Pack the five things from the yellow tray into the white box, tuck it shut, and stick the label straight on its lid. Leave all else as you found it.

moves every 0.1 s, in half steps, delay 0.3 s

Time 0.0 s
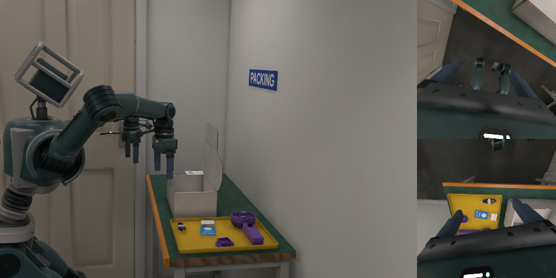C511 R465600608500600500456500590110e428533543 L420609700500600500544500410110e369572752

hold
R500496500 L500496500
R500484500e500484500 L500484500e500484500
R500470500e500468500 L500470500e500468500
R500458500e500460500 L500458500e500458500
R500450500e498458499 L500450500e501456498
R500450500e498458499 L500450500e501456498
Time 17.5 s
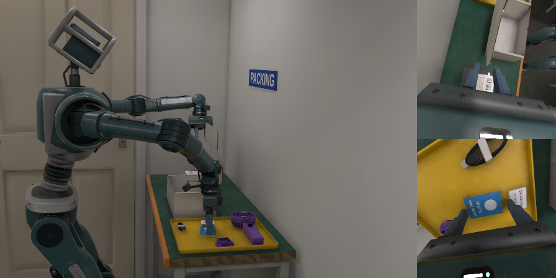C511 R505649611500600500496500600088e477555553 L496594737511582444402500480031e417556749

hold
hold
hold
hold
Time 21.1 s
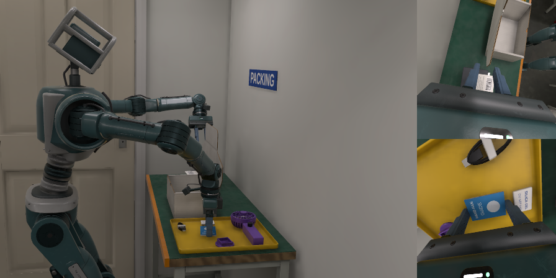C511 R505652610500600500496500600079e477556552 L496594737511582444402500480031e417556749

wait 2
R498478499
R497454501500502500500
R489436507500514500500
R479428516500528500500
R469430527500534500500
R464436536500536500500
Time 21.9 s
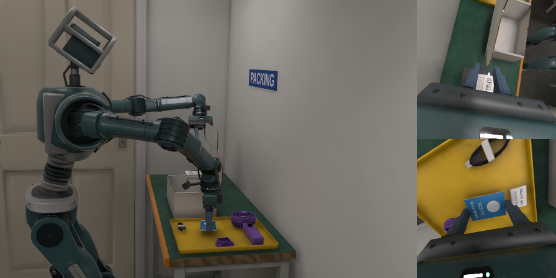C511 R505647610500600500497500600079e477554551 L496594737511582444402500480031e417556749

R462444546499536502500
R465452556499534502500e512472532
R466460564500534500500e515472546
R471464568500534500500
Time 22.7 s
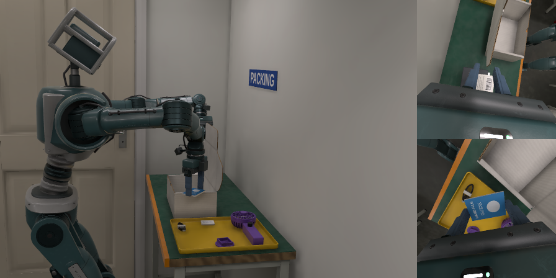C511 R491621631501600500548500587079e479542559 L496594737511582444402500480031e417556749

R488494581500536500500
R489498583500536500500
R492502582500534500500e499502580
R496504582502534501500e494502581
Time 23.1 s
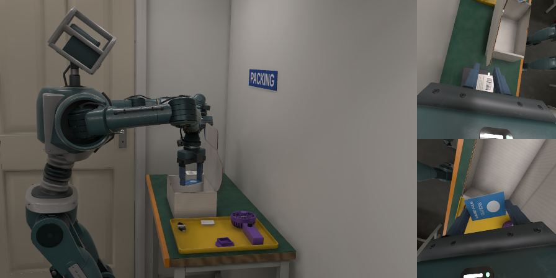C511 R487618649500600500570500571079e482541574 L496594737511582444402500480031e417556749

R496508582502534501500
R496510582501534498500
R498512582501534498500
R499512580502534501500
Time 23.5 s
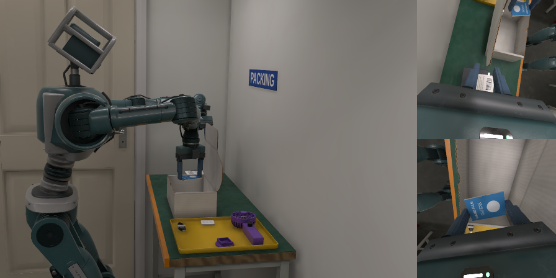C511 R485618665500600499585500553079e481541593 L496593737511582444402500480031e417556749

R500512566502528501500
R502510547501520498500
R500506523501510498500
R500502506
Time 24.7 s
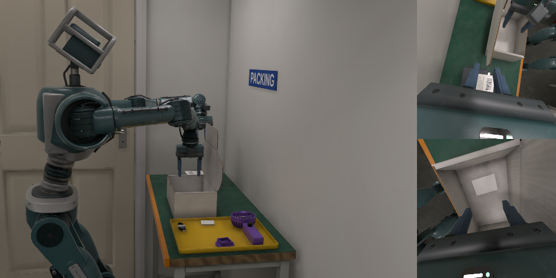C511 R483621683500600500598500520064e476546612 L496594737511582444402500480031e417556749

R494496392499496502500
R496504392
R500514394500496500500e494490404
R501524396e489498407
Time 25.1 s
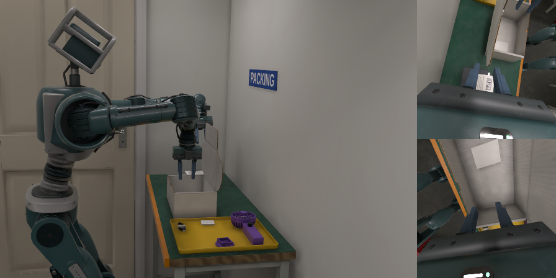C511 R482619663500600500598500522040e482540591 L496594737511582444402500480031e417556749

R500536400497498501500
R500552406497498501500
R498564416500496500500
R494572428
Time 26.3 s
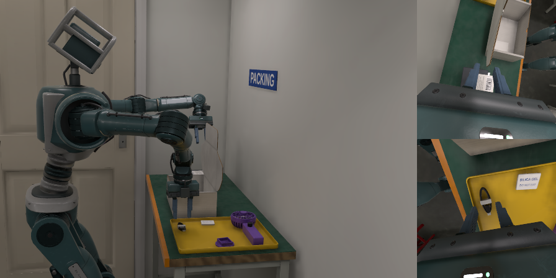C511 R481641616500600500596500527040e476549550 L496594737511582444402500480031e417556749

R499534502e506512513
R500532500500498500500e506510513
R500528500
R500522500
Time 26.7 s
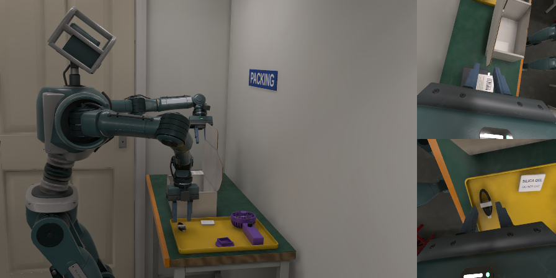C511 R481646616500600500596500527040e477551551 L496594737511582444402500480031e417556749

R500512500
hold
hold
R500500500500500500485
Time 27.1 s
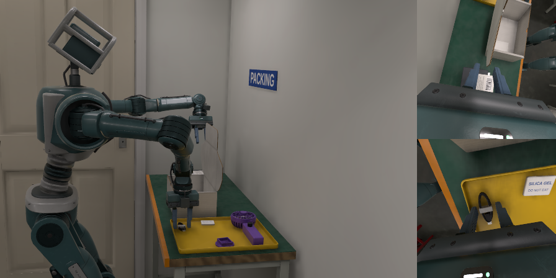C511 R481651616500600500596500528040e478553554 L496594737511582444402500480031e417556749

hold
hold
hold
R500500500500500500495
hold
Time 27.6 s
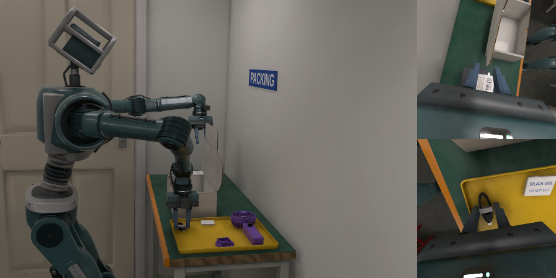C511 R481651616500600500596500528029e478554554 L496594737511582444402500480031e417556749

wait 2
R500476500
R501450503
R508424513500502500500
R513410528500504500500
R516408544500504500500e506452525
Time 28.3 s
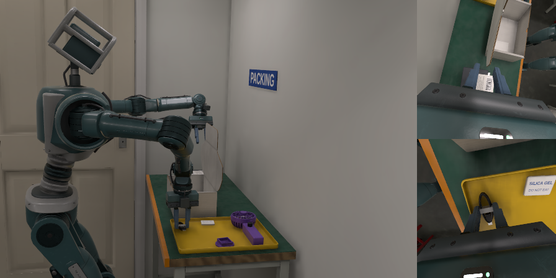C511 R481649616500600500596500528028e478553553 L496594737511582444402500480031e417556749

R514416560499504502500
R515430578500504500500
R513448589500504500500
R512470598500504500500
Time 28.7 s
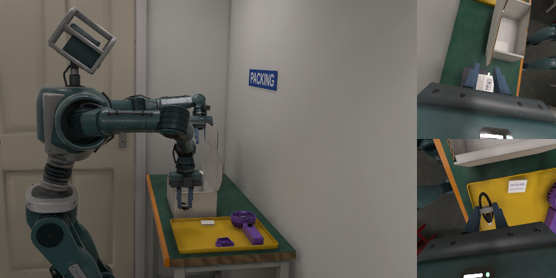C511 R483631622500600500597500526028e477544554 L496593737511582444402500480031e417556749

R513488605500504500500
R518504604502504501500
R520512599502504501500
R517514578501504498500e498512578
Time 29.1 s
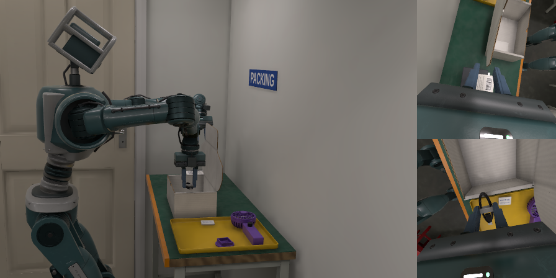C511 R486619641500600500597500523028e481539570 L496594737511582444402500480031e417556749

R510510555
R505506527
hold
R503500499
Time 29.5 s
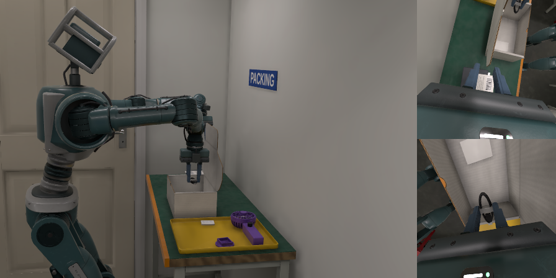C511 R489621662499600499598501520028e482542591 L496594737511582444402500480031e417556749

hold
R502504501
R502526501
R500552500
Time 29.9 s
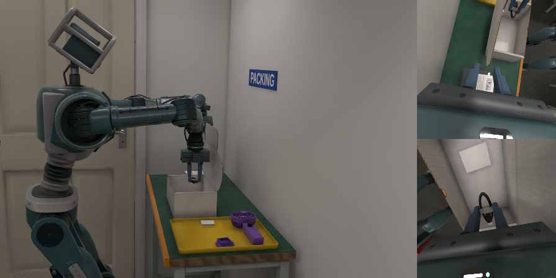C511 R490622665500600500598500520028e481543594 L496594737511582444402500480031e417556749

R501580496
R505598493
R506592489
R507574487
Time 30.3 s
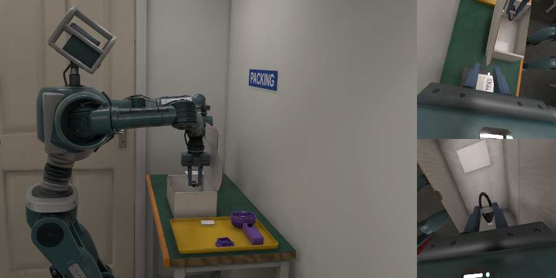C511 R490627665500600500598500520028e482546595 L496594737511582444402500480031e417556749

R505552491
R502536494500500500512
R501518498
hold
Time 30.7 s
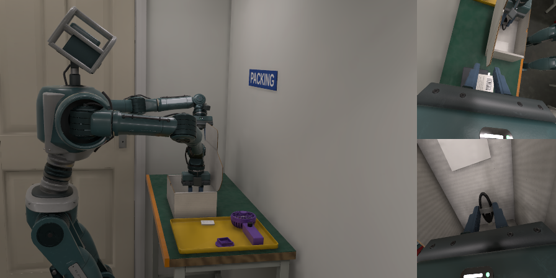C511 R491647663500600500598500520028e481557597 L496594737511582444402500480031e417556749

hold
hold
hold
R499476502
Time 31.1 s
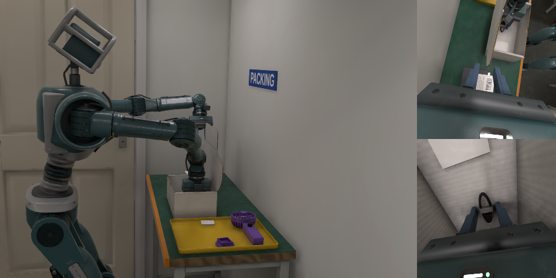C511 R492652663500600500598500520040e481561597 L496594737511582444402500480031e417556749

R497450503
R496426501500498500500
R492410493500492500540e506440477 Le502500501
R490406473500488500540e504432459
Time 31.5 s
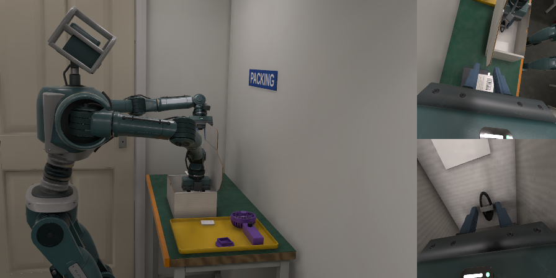C511 R491648663500600500598500520040e481559597 L496594737511582444402500480031e417556749

R490414450500486500540
R496428428499486502532
R503446414499486502500
R510468406500484500500
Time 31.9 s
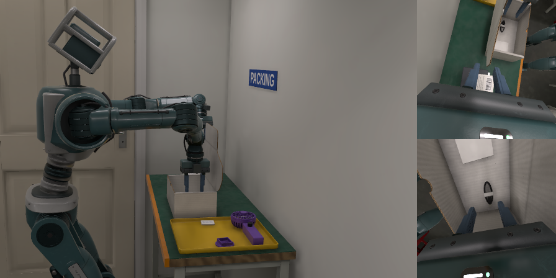C511 R490629659501600500597499526054e482547591 L496594737511582444402500480031e417556749

R519486400500484500500
R528504399499486502500
R533518403497486501500
R538530407498484499500e479512435
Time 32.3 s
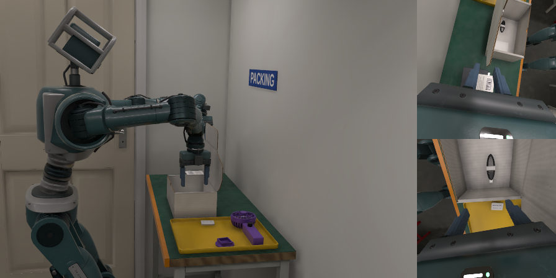C511 R491619640501600501593499537081e481539571 L496594737511582444402500480031e417555749

R541536410500484500500e477516439
R544540414500486500500e478520448
R545546416500486500500
R544546418500484500500
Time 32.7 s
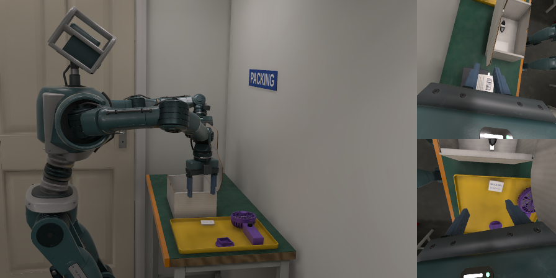C511 R499623619500600500588500548081e477541553 L496594737511582444402500480031e417556749

R544546418500484500500
R546544419498486499500
R545540423498486499500
R535532438500488500500
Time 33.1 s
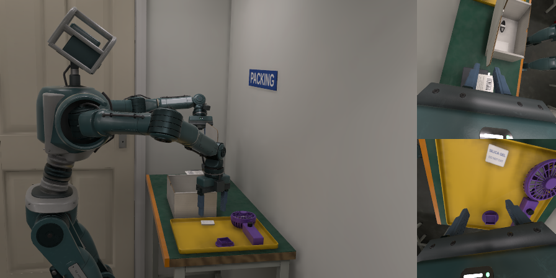C511 R509633600500600501582500558081e472546543 L496594737511582444402500480031e417556749

R522522457501492498500
R512510479
R505504493
hold
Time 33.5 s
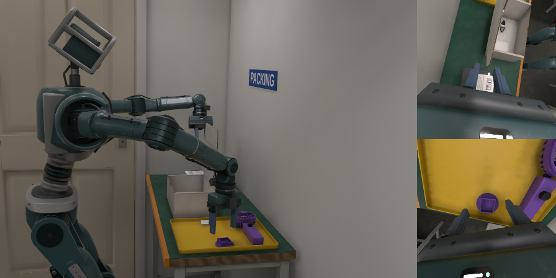C511 R517641585499600500576500565081e470551538 L496594737511582444402500480031e417556749

hold
R499514502e506498506
R501528503
R502534501
R502534501
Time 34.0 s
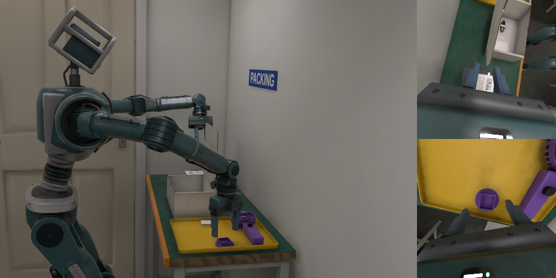C511 R518642583500600500575500566081e469552537 L496594737511582444402500480031e417556749

R500528500
R500522500
R500514500
hold
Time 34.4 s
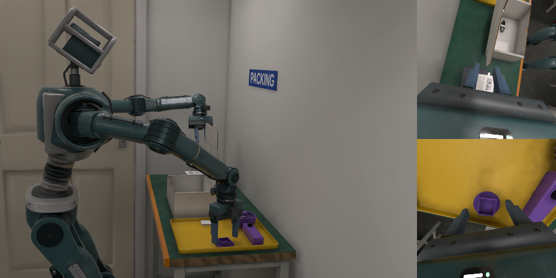C511 R518649584500600500575500566081e471554540 L496594737511582444402500480031e417555749

R500500500
R500500500500500500478
hold
hold
hold
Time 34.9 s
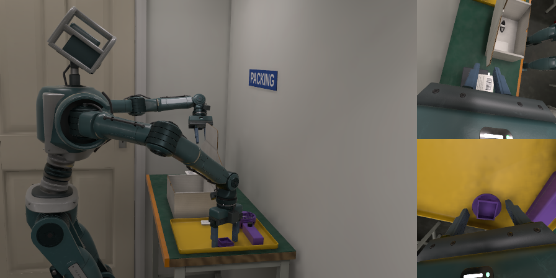C511 R518652584500600500575500566081e471556541 L496594737511582444402500480031e417555749

hold
hold
R500500500500500500495
hold
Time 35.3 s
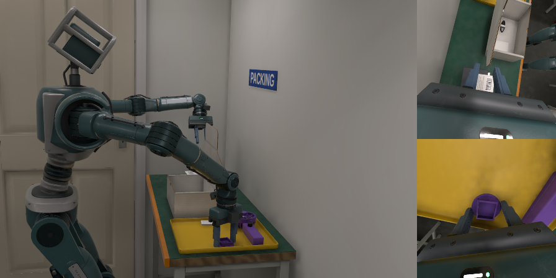C511 R518652584500600500575500566062e471556541 L496594737511582444402500480031e417555749

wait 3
R500476500
R494452504500496500500
R474438525500486500500
R452436544499474502500
R442440560499468502500
R439448569500468500500e504472508
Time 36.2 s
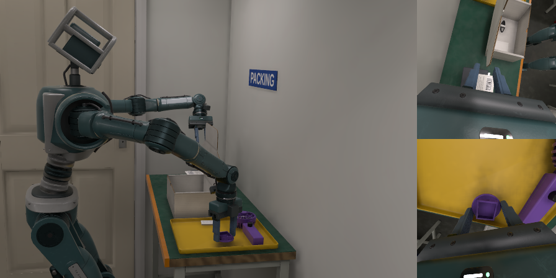C511 R517645585500600500574500568062e470553539 L496594737511582444402500480031e417555749

R441454576500468500500e515472524
R446458580500468500500
R450464586499468502500
R454468592499468502500
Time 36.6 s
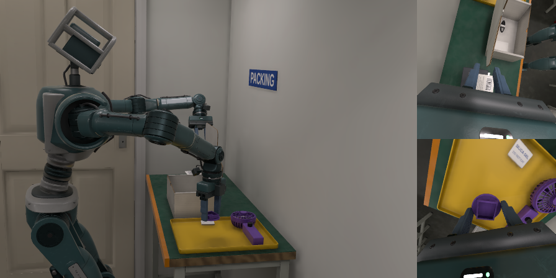C511 R505632598501600500556500583062e469547538 L496594737511582444402500480031e417556749

R459474596500468500500
R463478597502468501500e529484578
R467484599502468501500
R471488600500468500500
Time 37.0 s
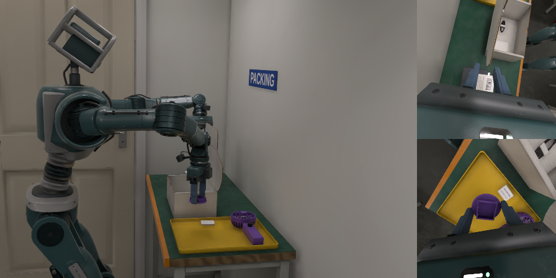C511 R494624618500600499534500594062e475543548 L496594737511582444402500480031e417555749

R472494602500468500500
R474498603502468501500
R474502603502468501500
R476506598500470500500e500506596
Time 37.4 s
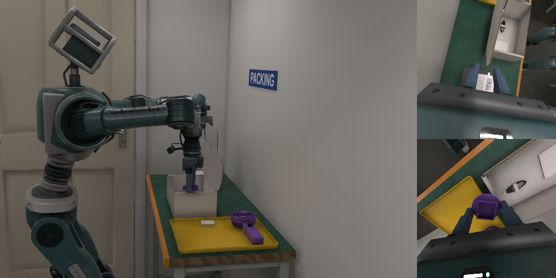C511 R486621640500600499510501600062e481541566 L496593737511582444402500480031e417556749

R479506577501476498500
R486502552501482498500
R492500527
R499500508502498501500
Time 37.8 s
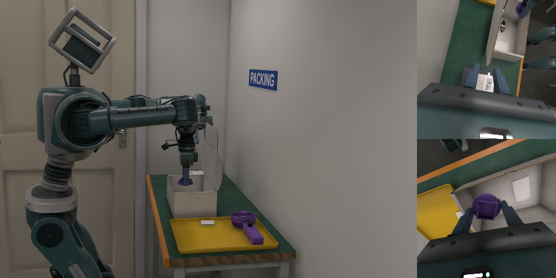C511 R480622662500600499486501599062e482543588 L496594737511582444402500480031e417556749

hold
hold
R498526499
R499554497
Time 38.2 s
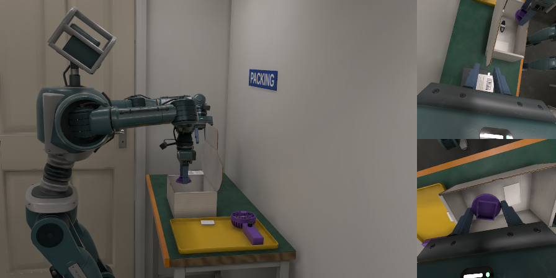C511 R479622667500600500481500598062e481544595 L496594737511582444402500480031e417556749

R498582495
R496596492500498500500
R493592489
R496574488
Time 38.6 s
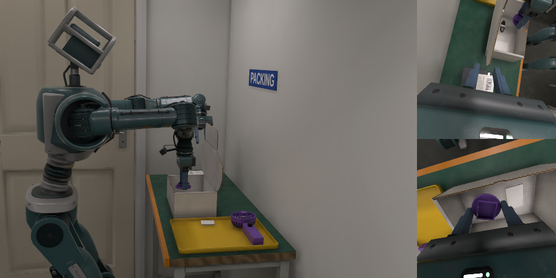C511 R479630666500600500481500598062e482547595 L496594737511582444402500480031e417556749

R496552492
R498534495500500500512
R499518497
hold
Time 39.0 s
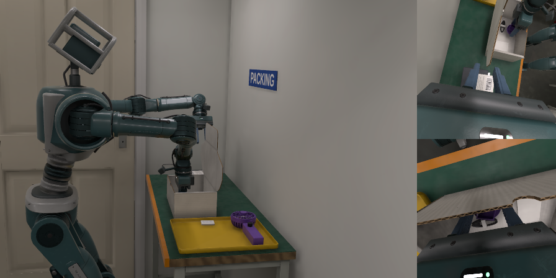C511 R478649664500600500479500598062e481558597 L496594737511582444402500480031e417556749

hold
hold
hold
R501476503
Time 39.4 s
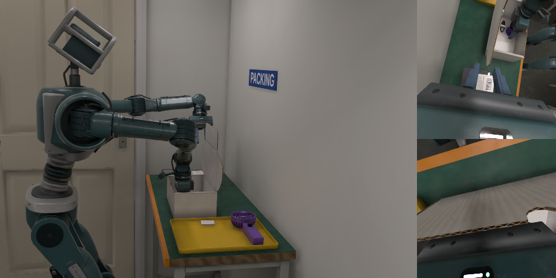C511 R477652664500600500479500598074e481561597 L496594737511582444402500480031e417556749

R501450504500502500500
R502434505501506503500
R503430503504512506500e506460483
R504432499509522512500e506466466
R502436494512528515500e505474457 Le500496500
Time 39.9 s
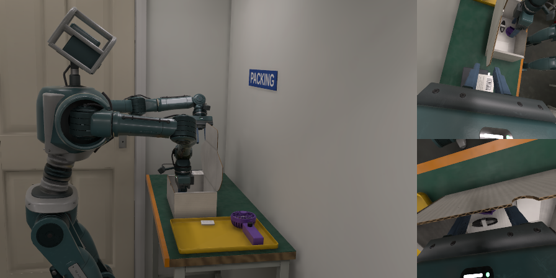C511 R477645664500600500481500598074e481558597 L496594737511582444402500480031e417556749

R502440488512530515500
R500444481511530517491
R503446474511532517500
R503450467512532515500
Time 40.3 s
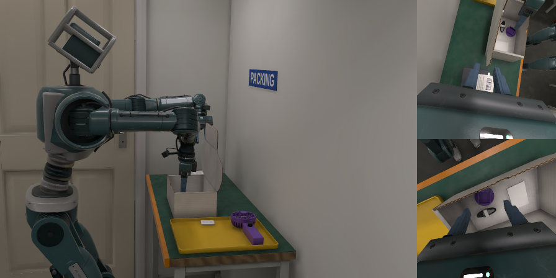C511 R478630664492599508498492600074e483550590 L496594737511582444402500480031e417555749

R506458460512530515500
R509466452511530517500
R510476448511530517500
R511484446512530515500
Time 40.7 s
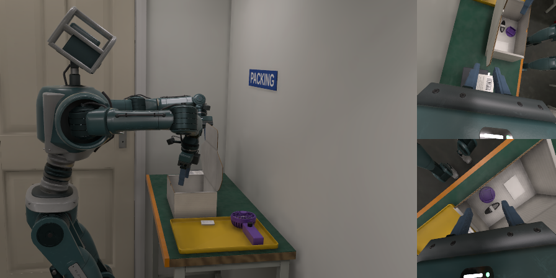C511 R479618658484597520523484596065e483547576 L496594737511582444402500480031e417555749

R511494445512530515500
R514502443511532517500
R515510446513532517500
R517518447512530515500e466516435
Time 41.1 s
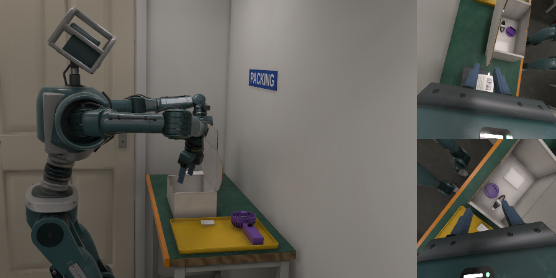C511 R482613646478592533547481586065e479547558 L496594737511582444402500480031e417555749

R520524450512530515500e468512446
R523528455512530515500e466522452
R525534460512530515500e470524459
R526538463511530517500
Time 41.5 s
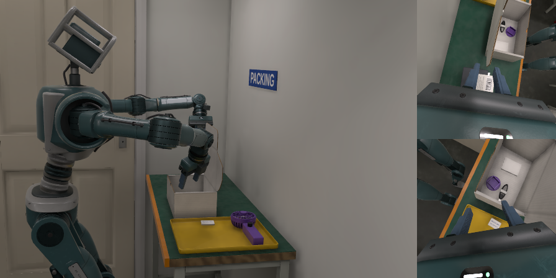C511 R485616634477586546568480570065e472551542 L496593737511582444402500480031e417555749

R529542468511530517500
R533544474512532515500
R535546481512532515500
R536546488512530515500
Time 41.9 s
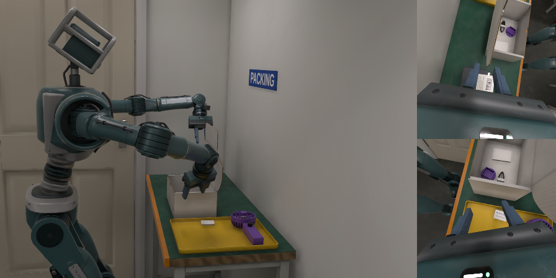C511 R491624625479578559585485551065e466556533 L496593737511582444402500480031e417555749

R538548495512530515500
R538548501512530515500
R535542504510528512500
R526536503509522510500
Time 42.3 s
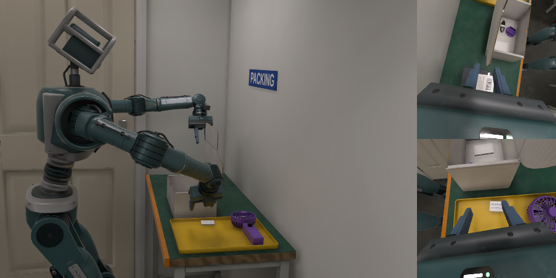C511 R498634621485571569596492528065e463562531 L496593737511582444402500480031e417555749

R516520504504514506500
hold
hold
R498500499
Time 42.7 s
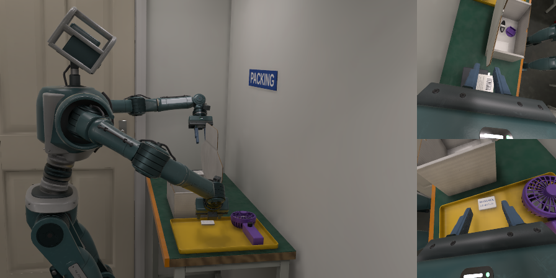C511 R505643622493564576600500510065e463569533 L496594737511582444402500480031e417555749

R499502502
R498510512
R498518523
R497522526500502500500
R497520526
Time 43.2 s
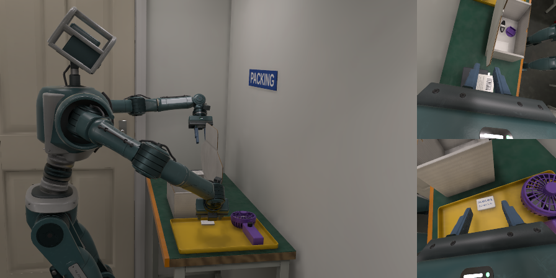C511 R505643622494564576600500508065e464570533 L496594737511582444402500480031e417555749

R498518523
R500516517
R499508510
hold
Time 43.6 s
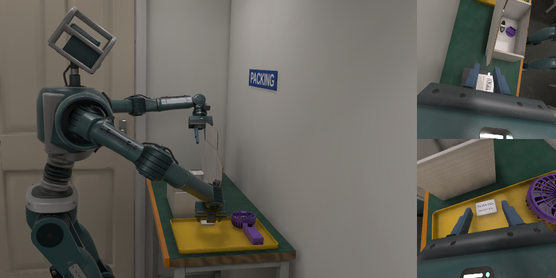C511 R505647627494564576600500507065e466573537 L496594737511582444402500480031e417555749

R500500500
R501500498500500500478
R500500500
hold
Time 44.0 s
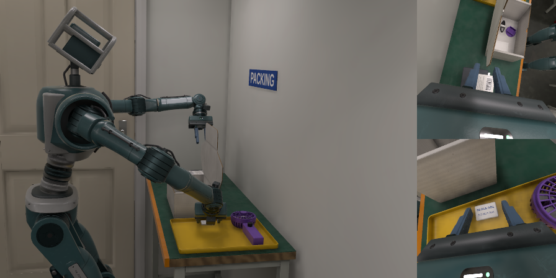C511 R504650630494564576600500507065e466574539 L496594737511582444402500480031e417555749

hold
hold
hold
hold
